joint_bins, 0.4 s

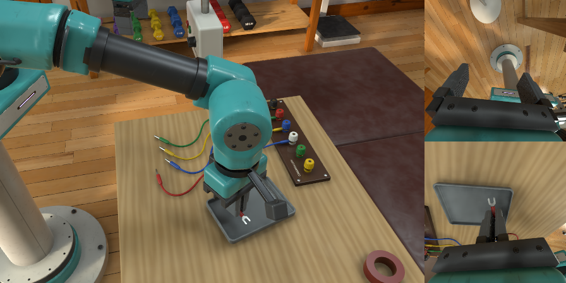R joints -8 63 53 -22 68 51, 819 -194 50, -1 -1 -100, -56 -83 1, 5. L joints -8 15 131 -31 41 33, 456 270 137, 0 0 -100, 0 -100 0, 94. Camera 876 -584 562, -17 71 -68, 97 23 -1

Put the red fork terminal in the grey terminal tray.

130 132 132 126 120 129 0 128 128 128 128 128 128 255
